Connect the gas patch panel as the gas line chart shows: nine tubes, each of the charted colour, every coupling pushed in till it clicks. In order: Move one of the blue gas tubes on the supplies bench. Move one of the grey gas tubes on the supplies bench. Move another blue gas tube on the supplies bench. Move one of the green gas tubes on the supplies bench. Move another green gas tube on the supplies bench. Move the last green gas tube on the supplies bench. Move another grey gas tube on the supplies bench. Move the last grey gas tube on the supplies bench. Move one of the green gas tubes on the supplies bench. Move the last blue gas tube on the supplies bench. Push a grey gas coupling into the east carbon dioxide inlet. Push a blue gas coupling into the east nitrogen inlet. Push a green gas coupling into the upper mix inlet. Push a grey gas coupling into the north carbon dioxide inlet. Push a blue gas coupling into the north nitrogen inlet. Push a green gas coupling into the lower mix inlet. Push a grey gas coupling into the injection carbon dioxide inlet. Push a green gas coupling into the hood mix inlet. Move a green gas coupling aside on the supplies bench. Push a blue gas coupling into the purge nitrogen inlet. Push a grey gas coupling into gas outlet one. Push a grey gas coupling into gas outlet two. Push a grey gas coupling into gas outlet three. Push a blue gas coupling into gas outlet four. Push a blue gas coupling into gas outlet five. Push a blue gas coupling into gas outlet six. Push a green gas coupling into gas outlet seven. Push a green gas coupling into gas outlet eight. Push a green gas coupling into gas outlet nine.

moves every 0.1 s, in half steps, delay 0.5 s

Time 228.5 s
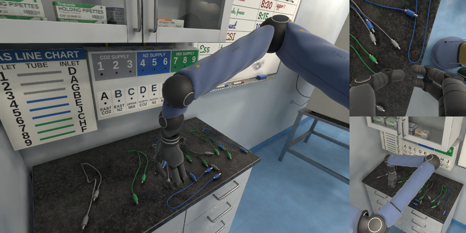C528 R500632368500600501571500430014t500481659i515517660m485518660e586504419

R516582509
R511566506
R507548503
R502530500
R502518498
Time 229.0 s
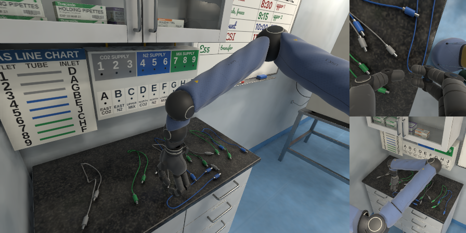C528 R505649372500600500572500431014t500481659i515517660m485518660e587514423

hold
R502504498
hold
Ri500500501
hold
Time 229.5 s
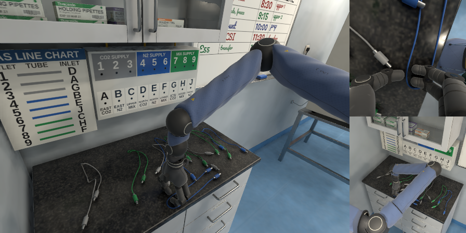C528 R507661373500600500572500431014t500481659i515518660m485518660e586522425

hold
R500502498t500504501i500496501m500496501
Rt500505500
Ri500495500m500495500
Rt500504500i500495500m500495500
Rt500503500i500495500m500495500
Rt500503500i500496500m500496500
Rt500503500i500496500m500496500
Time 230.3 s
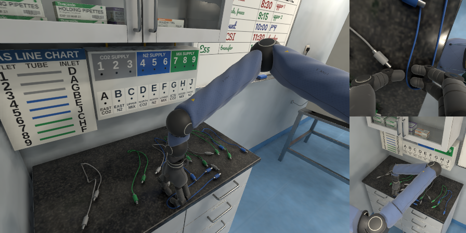C528 R507661373500600500572500431009t500484659i515515660m485515660e586523425

Rt500504501i500496501m500496501
Ri500496501m500496501
Rt500504500i500496500m500496500
Rt500505500i500495500m500495500
Rt500500499i500499500m500499500
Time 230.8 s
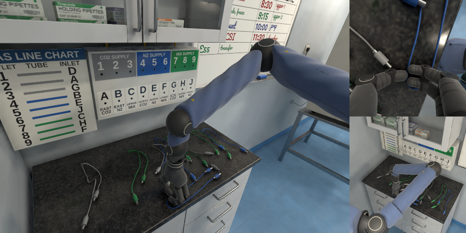C528 R507661373500600500572500431000t500489658i515509659m485509659e586523425

Rt500507495i500494496m500494496
Rt500514490i500488492m500488492
Rt500519486i500485490m500484490
R502500498t500518487m500485491
R502494498
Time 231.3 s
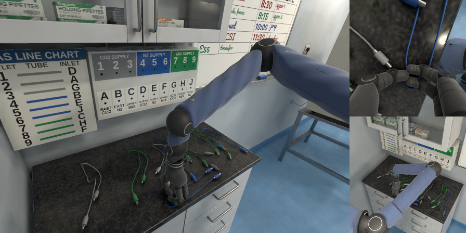C528 R507661373500600500572500431000t500491659i515506661m485506661e586522425

R504482499
R507468503498502500500e519484504
R515450511498504502500e538474508
R525436523496506503500e564470515
R545422542495510505500e603470524
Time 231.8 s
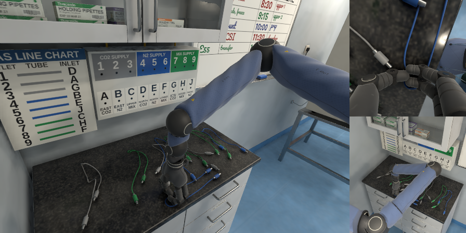C528 R507661373500600500572500431000t500492658i515505660m485505660e586523425

R559414559493514507500e637474529
R571414569492516510500e657484527
R572418573492516510500e662494522
R572418571490516510500e655500511
R567416568490516510500
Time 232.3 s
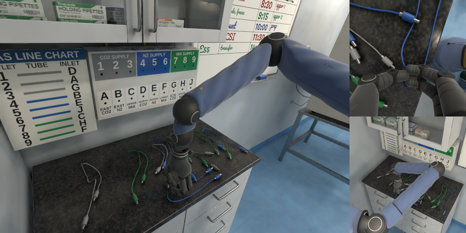C528 R512648379497600498569500427000t500492659i515505660m485505660e600515428

R561408559492514512500
R553404548492512512500
R538412535492510510500e600510490
R526426525494508509500e573502487
R515438515495506507500t500518487
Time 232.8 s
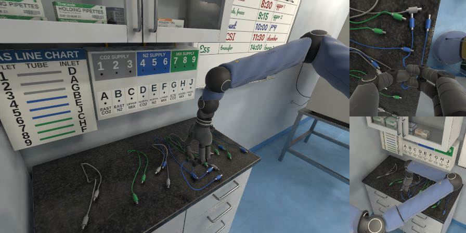C528 R530626398487599491557500418000t500492659i515505660m485505660e642513433

R513442512497504507500
R512444510497504507500
R514444509495504507500i500485491
R511444506495502507500
R509444504495502507500m500485490
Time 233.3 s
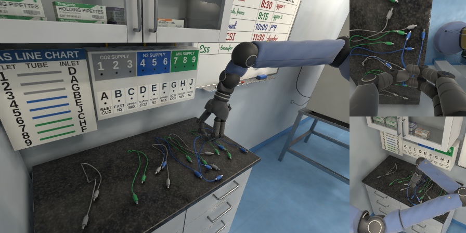C528 R539606408476596486550500413000t500492659i515505660m485505660e667514431

R507446505497504507500t500518486
R507446505497504507500e529498490
R505446503495502507500
R504446501495502507500
R504448501497502507500
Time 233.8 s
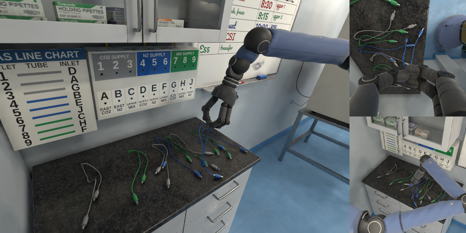C528 R542592411469594483547500412000t500492659i515505660m485505660e677516429

R504446499497502507500
R504442499496502509500m500485490
R504438499496502509500
R504440499495502507500
R502444498497500507500e515496493
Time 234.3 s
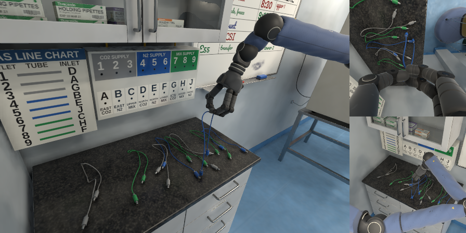C528 R543578412462591481545500411000t500492659i515504660m485505660e683516427

R499466496499500504500
R501486494
hold
hold
hold
